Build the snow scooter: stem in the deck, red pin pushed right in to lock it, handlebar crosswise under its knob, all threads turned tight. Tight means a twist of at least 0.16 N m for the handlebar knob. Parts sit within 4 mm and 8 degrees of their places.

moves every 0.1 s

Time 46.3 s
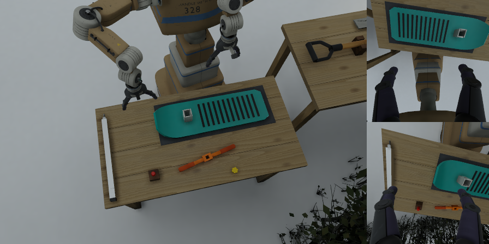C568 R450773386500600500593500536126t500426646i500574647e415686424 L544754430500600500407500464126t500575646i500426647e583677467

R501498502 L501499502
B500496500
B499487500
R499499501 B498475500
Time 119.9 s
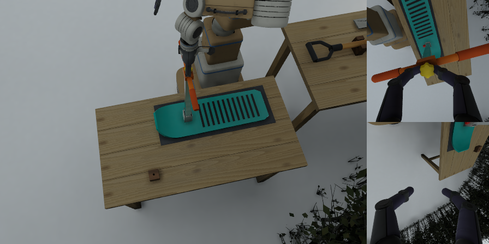C568 R467754504465583456505455411060t500462646i500538647e463694578 L505718394500600501482501402021t500517646i500480646e556629383

L501497502500559500500
L501497501500559500500
L501497501500559501500
L501497502500559501500e499503497
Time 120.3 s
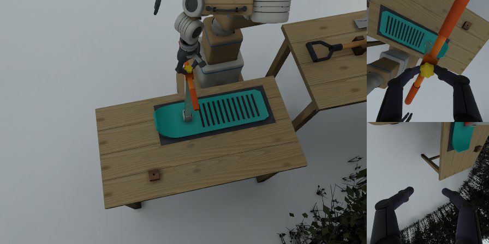C568 R466754504465583456505455411060t500462646i500538647e463694578 L505718394501600501416501446021t500517645i500480646e556628385

L502497502500560500500e498506494
L502498501500560500500
L501497501500559500500
L501497502499559500500
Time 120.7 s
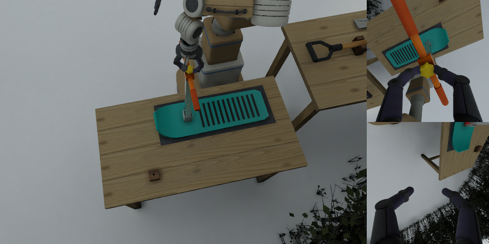C568 R467754504465583456505455411060t500462646i500538647e463694578 L505718394501600500404501528021t500517646i500480646e556629383

L501497502499559500500
L501497502500558500500e499503497
L501497501501559500500
L501497501501559500500e499504497
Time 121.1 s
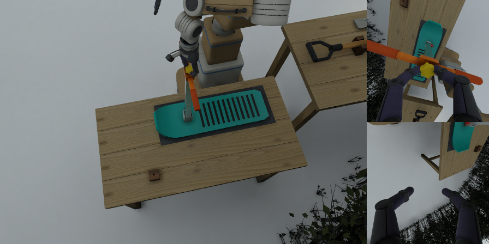C568 R467754504465583456505455411060t500462646i500538647e463694578 L505718394501600500456500590021t500517646i500480646e556629383

L501497501500560500500
L501497502500560501500
L501497502500555501500
L501497502500536500500
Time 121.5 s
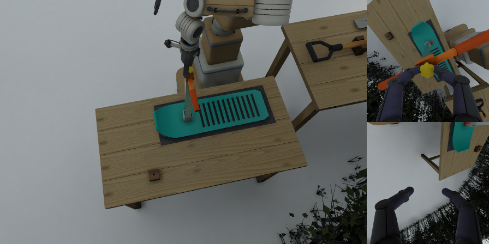C568 R467754504465583456505455411060t500462646i500538647e463694578 L505718394500600500535500594021t500517646i500480646e557629384

hold
hold
hold
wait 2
L502496502
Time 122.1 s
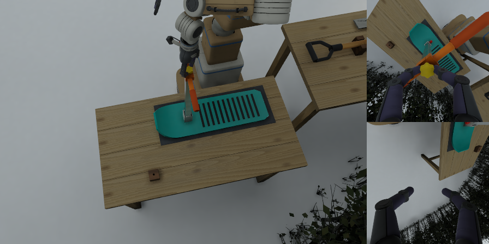C568 R467754504465583456505455411060t500462646i500538647e463694578 L505718394500600500547500588021t500517646i500480646e557628384

hold
hold
hold
L501496502500498500500t500487495i500520492
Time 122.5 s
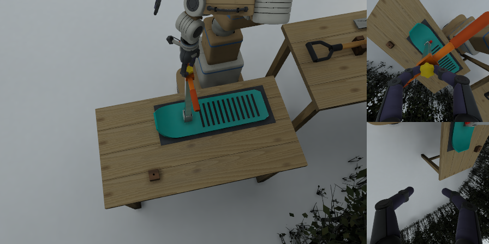C568 R467754504465583456505455411060t500462646i500538647e463694578 L505718395500600500547500588021t500517646i500480646e557628384

L501496501500495500500t500499500i500501500
L501497501500493500500t500502500i500498500
L501497502500491500500t500504500i500496500
L501498502500482500500t500507499i500495499
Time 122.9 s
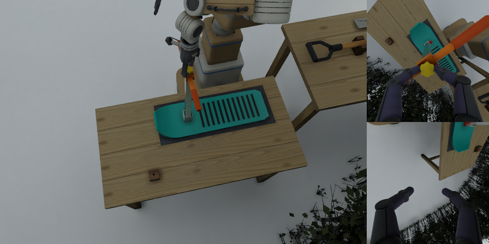C568 R467754504465583456505455411060t500462646i500538647e463694578 L505717395500600500536500593028t500521646i500477647e557628384

L501498501499470500500t500507500i500495500
L501499501499456500500t500504500i500498500
L501499501500447500500
L501499501500441500500
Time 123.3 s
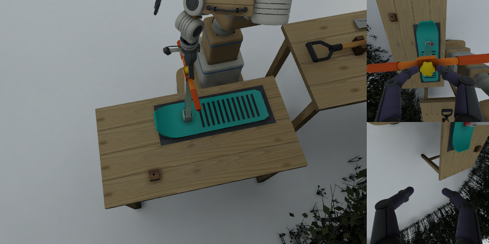C568 R467754504465583456505455411060t500462646i500538647e463694578 L505718394500600500474500596036t500526646i500474647e557629384

L501498501500441500500
L501498502500440500500
L501499502500440500500e497505495
L501499502499441500500
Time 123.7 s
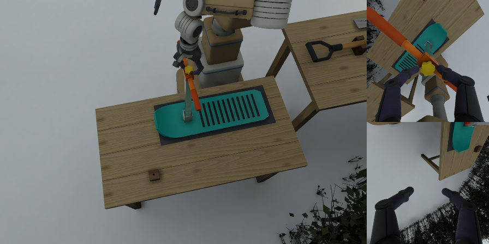C568 R467754504465583456505455411060t500462646i500538647e463694578 L505718395500600500410500543036t500526646i500474647e556630382

L501498501499441500500
L501498501500441500500
L501498502500440500500
L501499502500440500500
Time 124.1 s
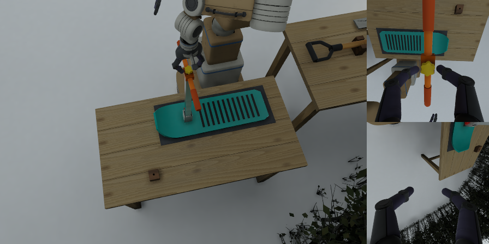C568 R467754504465583456505455411060t500462646i500538647e463694578 L505717395501600500407501463036t500526646i500474647e556631381

L501499501500440500500
L501499501500439500500
L501498501500440500500e497505496
L501498502500441500500
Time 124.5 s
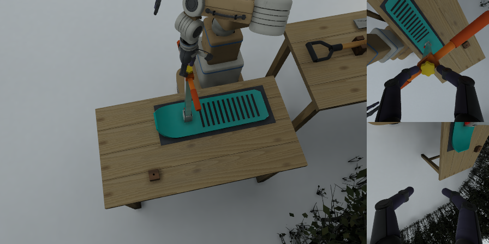C568 R467754504465583456505455411060t500462646i500538647e463694578 L505718394500600501467501406036t500526646i500474647e556633380

L501498502500441500500
L501498502500440500500
L501499501500439500500e499497503
L502499501500441500500
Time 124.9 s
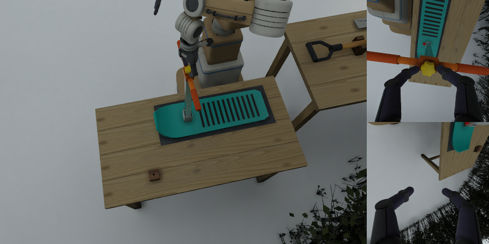C568 R467754504465583456505455411060t500462646i500538647e463694578 L505718394500600501548501413036t500526646i500474647e556633379

L502498502500441500500
L501498502500441500500
L501499501500441500500
L501498501500440500500
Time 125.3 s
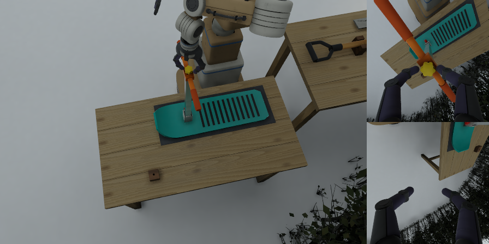C568 R467754504465583456505455411060t500462646i500538647e463694578 L505718394500600500597501477036t500526646i500474647e556633379

L501498502500444500500
L501498502500463500500
hold
hold
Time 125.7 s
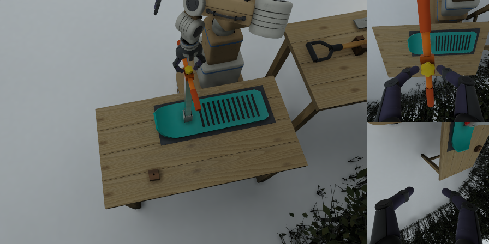C568 R467754504465583456505455411060t500462646i500538647e463694578 L505717395500600500598500520036t500526646i500474647e556634379

L501499501500500500500
Lt500495500i500505500
L501499501500503500500
L501498502500506500500i500505500
L501498502500508500500t500496500i500505500
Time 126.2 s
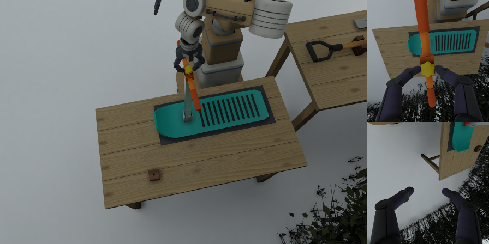C568 R467754504465583456505455411060t500462646i500538647e463694578 L505718395500600500599500515027t500522646i500479647e556634379

L501498502500511500500t500496500i500505500
L501498501500520500500t500500501i500501500
L501498501499530500500t500491497i500514495
L501499501499541500500t500481492i500528487
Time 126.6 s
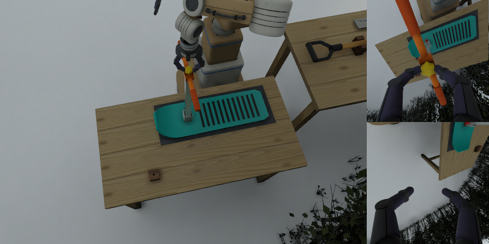C568 R467754504465583456505455411060t500462646i500538647e463694578 L505718394500600500599500483023t500520646i500481647e556633380

L501499502500549500500t500474487i500536480
L501498502500555500500i500535481e499500500
L501498501500556500500t500475488i500536481
L501498501500555500500
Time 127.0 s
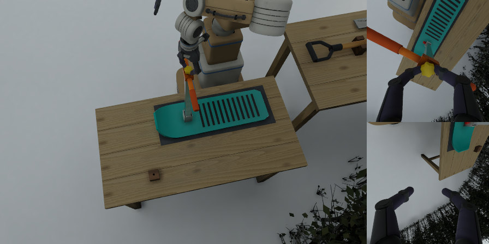C568 R467754504465583456505455411060t500462646i500538647e463694578 L505718394500600500567500426021t500519645i500481646e556633380

L501497502500555500500
L501497502500555500500
L501498502500555500500
L501498502500555500500
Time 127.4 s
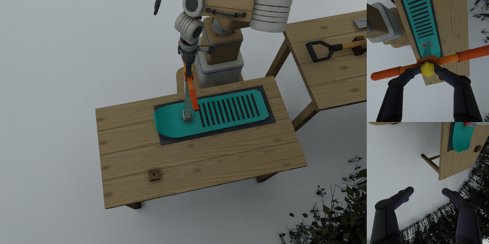C568 R467754504465583456505455411060t500462646i500538647e463694578 L505718394500600501487501401021t500519645i500481646e556631381

L502497502500556500500
L501497501500555500500
L501498501500555500500
L501498502500555501500
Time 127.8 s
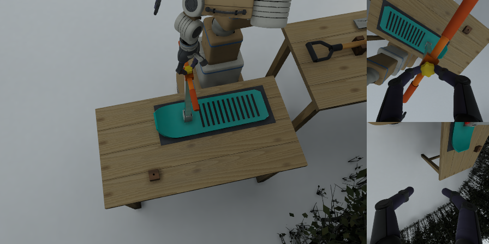C568 R467754504465583456505455411060t500462646i500538647e463694578 L505718394501600501422501438021t500519645i500481646e556630383

L501497502500556501500
L501497502500556500500e498498502
L501497501500555500500
L501497501500555500500
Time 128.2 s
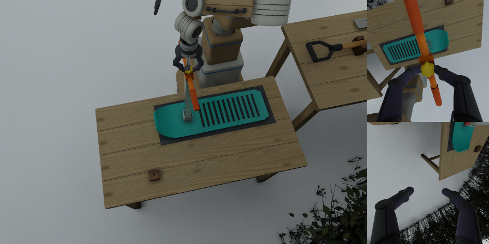C568 R467754504465583456505455411060t500462646i500538647e463694578 L505718394501600500401501512021t500519645i500481646e556629383

L501497502499554501500
L502497502499555501500e498498502
L502497502500556500500e498505495
L501497501500555500500
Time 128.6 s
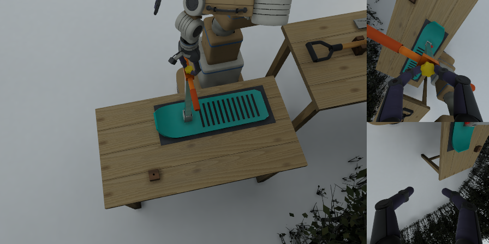C568 R467754504465583456505455411060t500462646i500538647e463694578 L505718395500600500438500578021t500519645i500481646e556629383

L501498501500554500500
L501497502500554500500
L501497502500555500500
L501497502500555500500
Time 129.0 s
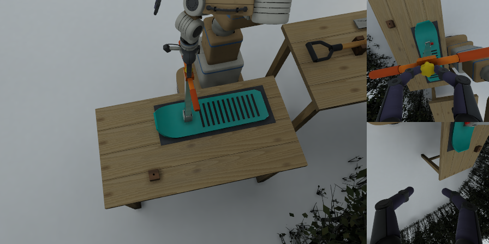C568 R467754504465583456505455411060t500462646i500538647e463694578 L505718394500600499509501600021t500519645i500481646e557628384

L501497501500552500500
L501497501500534500500
hold
L501497502500503500500
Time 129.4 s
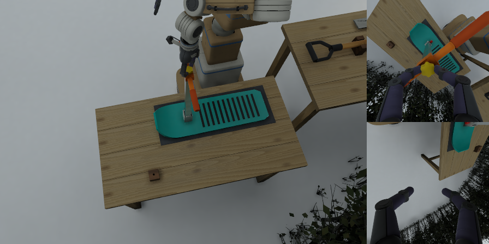C568 R467754504465583456505455411060t500462646i500538647e463694578 L505718394500600500547500588021t500519645i500481646e557627385

hold
hold
L501497502500497500500t500481492i500528487
L501497502500494500500t500493498i500510497
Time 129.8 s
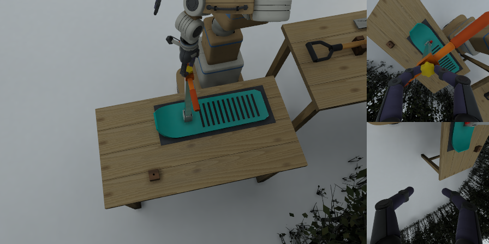C568 R467754504465583456505455411060t500462646i500538647e463694578 L505718394500600500545500589021t500519645i500481646e557627385

L501497501500492500500t500501500i500499500
L501497501500491500500t500503500i500497500
L502498501500482500500t500505500i500496500
L502498502500471500500t500506500i500495500
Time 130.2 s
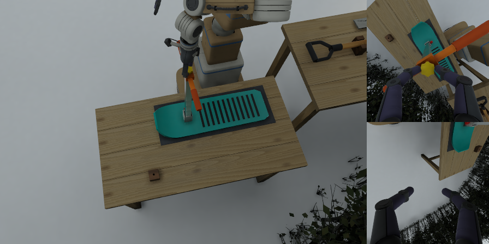C568 R467754504465583456505455411060t500462646i500538647e463694578 L505718394500600500526500597030t500524646i500477647e557627385

L501499502500457500500t500504500e497505496
L501499502500446500500
L501499501500440500500
L502498501499439500500
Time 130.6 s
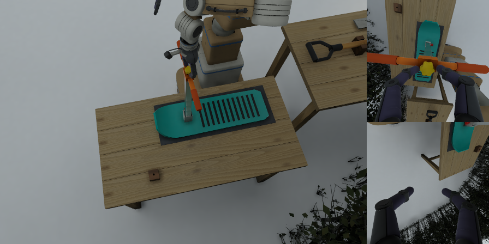C568 R467754504465583456505455411060t500462646i500538647e463694578 L505718394500600500453500588036t500526646i500474647e557629383

L502498502499440500500
L501499502500439500500
L501499502500440500500
L501498501500439500500
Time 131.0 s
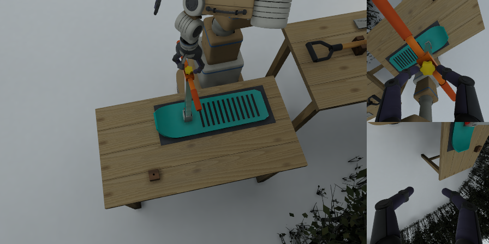C568 R467754504465583456505455411060t500462646i500538647e463694578 L505718395501600500403501522036t500526646i500474647e556630382

L501498501500439500500
L501498501500439500500e497505495
L501499502499439500500
L501499502500439500500
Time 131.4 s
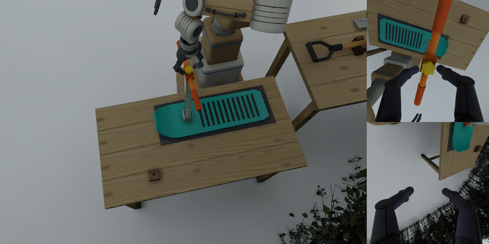C568 R467754504465583456505455411060t500462646i500538647e463694578 L505718395501600500419500441036t500526646i500474647e556632381

L501499502500439500500
L501498501500439500500
L501498501500440500500
L501498501500439500500
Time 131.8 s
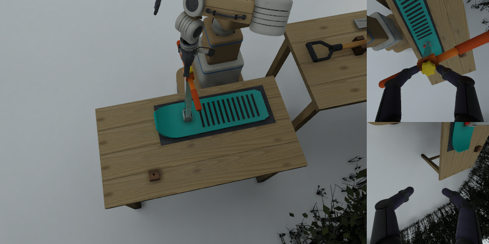C568 R467754504465583456505455411060t500462646i500538647e463694578 L505718394500600501491501400036t500526646i500474647e556633380

L501498502500440500500
L501499502500438500500
L501499502500439500500e498498502
L501498501500440500500
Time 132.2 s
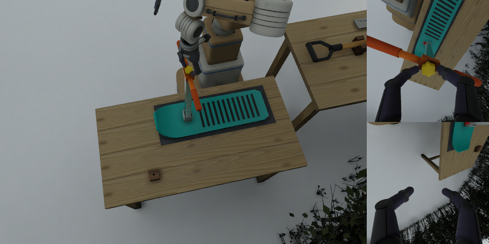C568 R467754504465583456505455411060t500462646i500538647e463694578 L505718395500600501570501429036t500526646i500474647e556633379

L501498501500440500500
L502498501500440500500
L502499501500439500500
L501498502500442500500
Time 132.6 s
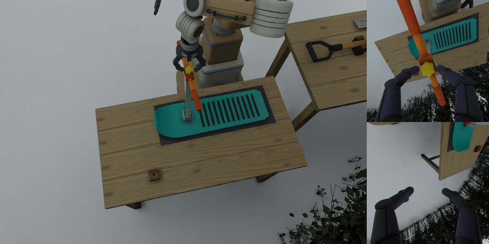C568 R467754504465583456505455411060t500462646i500538647e463694578 L505718394500600500600500506036t500526646i500474647e557633379

L501499502500462500500
hold
hold
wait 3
L501499502
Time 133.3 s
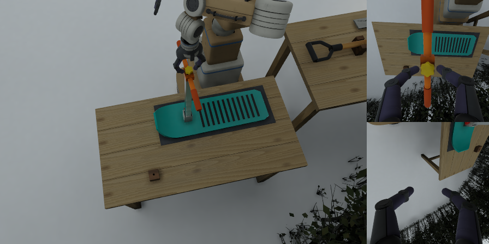C568 R467754504465583456505455411060t500462646i500538647e463694578 L505718395500600500596500528036t500526646i500474647e556634379

hold
L501499501
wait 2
L501499502500502500500t500496500i500505500
L501499502500505500500
L501498502500508500500t500496500i500505500
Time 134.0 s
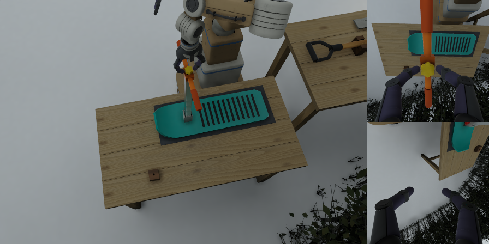C568 R467754504465583456505455411060t500462646i500538647e463694578 L505718395500600500597500525030t500524646i500477647e556634379

L501498501500511500500t500496500i500505500
L501498501500520500500t500496500i500505500
L501499501499530500500t500496500i500501500
L501498502499542500500t500492497i500514495
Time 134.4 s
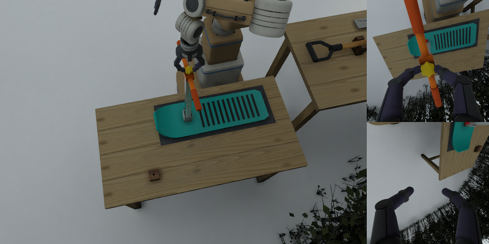C568 R467754504465583456505455411060t500462646i500538647e463694578 L505718394500600500600500497025t500521646i500479647e556633379

L501498502500550500500t500483492i500527487
L501499502500554500500t500476488i500538479
L501498501500555500500i500536480
L501498501500556500500t500476489i500536481e499500500
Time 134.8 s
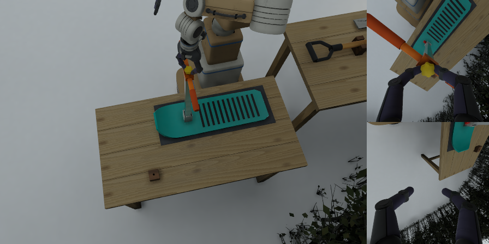C568 R467754504465583456505455411060t500462646i500538647e463694578 L505718394500600500572500431021t500519645i500481646e556632381

L501498502500556500500
L501497502500556500500
L501497502500556500500
L501498501500556500500
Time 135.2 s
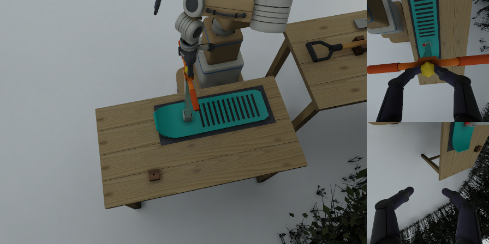C568 R467754504465583456505455411060t500462646i500538647e463694578 L505718394500600501502501400021t500519645i500481646e556631381

L501498502500556500500
L501497502500556500500
L501497502500556500500
L501498501500555500500
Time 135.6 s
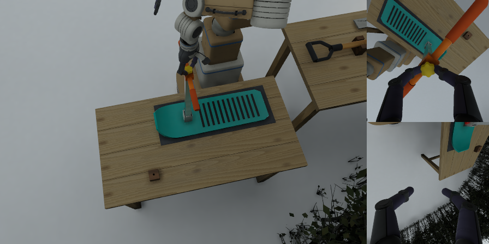C568 R467754504465583456505455411060t500462646i500538647e463694578 L505718394501600500430501429021t500519645i500481646e556630383

L501497501500555501500
L501497502500556501500
L502498502500555500500
L502497502500556500500
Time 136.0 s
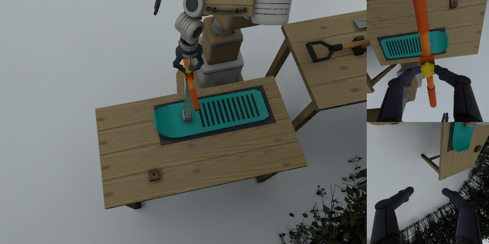C568 R467754504465583456505455411060t500462646i500538647e463694578 L505718394501600500400501499021t500519645i500481646e556628384

L501497502500555500500e498499501
L501497501500556500500e497505495
L501497501500556500500
L501497501500556500500
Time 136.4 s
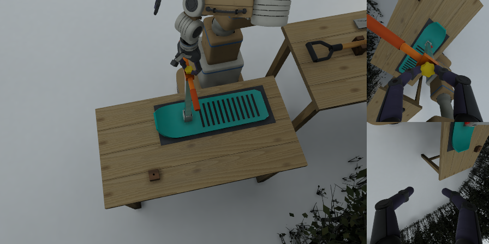C568 R467754504465583456505455411060t500462646i500538647e463694578 L505718394501600500428500570021t500519645i500481646e556629383

L501497502500556501500e499499502
L501497502500556501500
L501497502500557500500
L501497501499556500500
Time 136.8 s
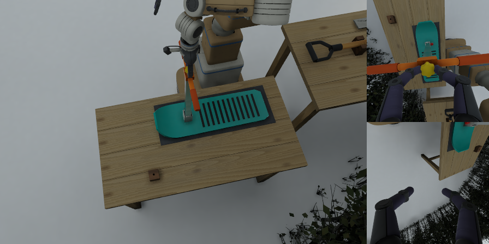C568 R467754504465583456505455411060t500462646i500538647e463694578 L505718394500600500498500600021t500519645i500481646e557628384

L501497502500553500500
L501497502500533500500
L501497501500513500500
hold
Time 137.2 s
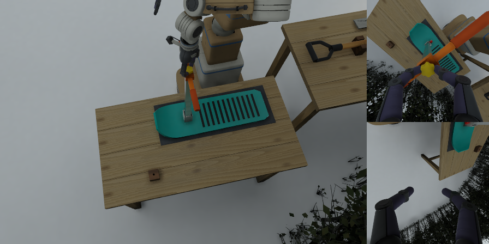C568 R467754504465583456505455411060t500462646i500538647e463694578 L505718395500600500547500588021t500519645i500481646e557627385

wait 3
L501496502
hold
L501496502
hold
hold
L501497502500498500500t500480492i500530486
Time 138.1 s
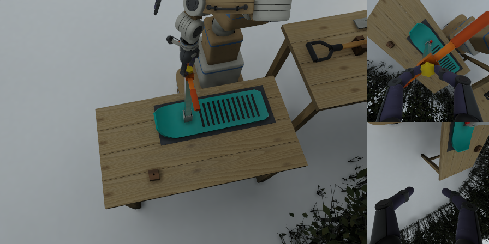C568 R467754504465583456505455411060t500462646i500538647e463694578 L505718395500600500547500588021t500519645i500481646e557627385

L501497502500495500500t500492497i500512496
L501497501500493500500t500501500i500499500
L501497501500491500500t500503500i500497500
L501497502500482500500t500504500i500496500
